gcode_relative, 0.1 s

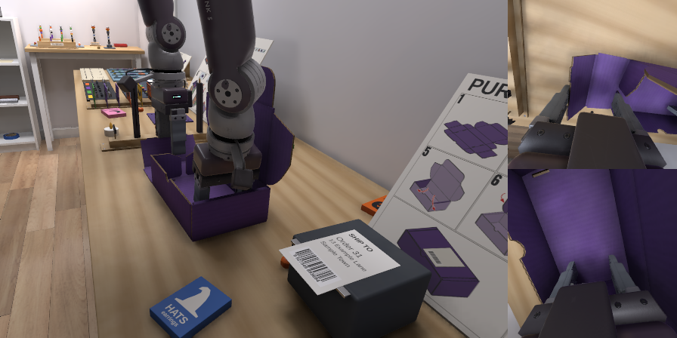R 455 -117 17, 0 22 -98, 100 0 0, 60. L 429 118 57, 0 -7 -100, 9 -99 7, 80. Base. Camera 267 -589 318, 42 81 -40, 90 -44 6

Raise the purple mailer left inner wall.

T1 G91 G1 X0.0 Y0.0 Z0.0 A0.0 B0.0 C0.0 S59.9
T2 G91 G1 X-0.3 Y-1.7 Z-0.3 A-2.0 B-0.1 C0.0 S74.6
